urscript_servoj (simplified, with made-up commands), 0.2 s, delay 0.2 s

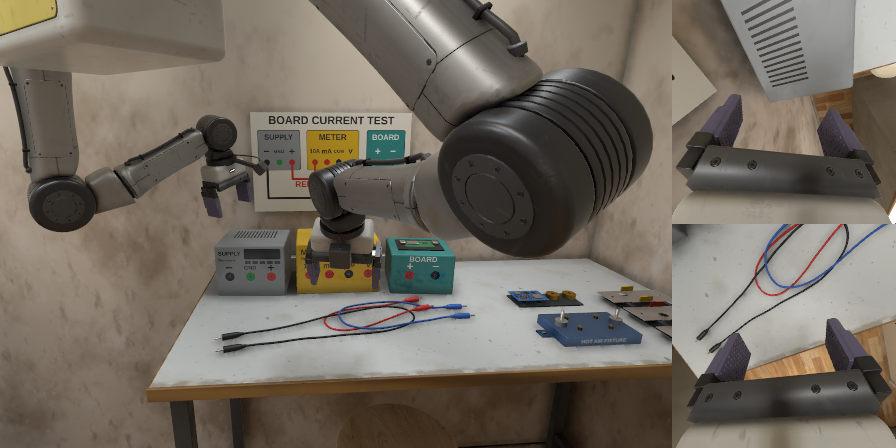R joints -6 51 -51 129 11 -65 39, 260 -210 145, 34 17 -92, 44 -90 0, 94. L joints -6 8 -16 125 1 -108 -66, 352 187 204, 18 4 -98, -98 -10 -18, 94. Torso joints 568. Base. Camera -262 -553 402, 79 55 -26, 57 -82 0
right: servoj([-0.0981, 0.8988, -0.8875, 2.2563, 0.1871, -1.1331, 0.6777])
right: rq_move(0)
left: servoj([-0.0974, 0.1479, -0.2823, 2.1812, 0.0174, -1.8848, -1.1529])
left: rq_move(0)
set_torso([0.568])
set_base([0.000, 0.000, 0.0000])

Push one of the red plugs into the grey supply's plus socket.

right: servoj([-0.0291, 0.7631, -0.8053, 2.1046, 0.2158, -1.2259, 0.7914])
right: rq_move(109)
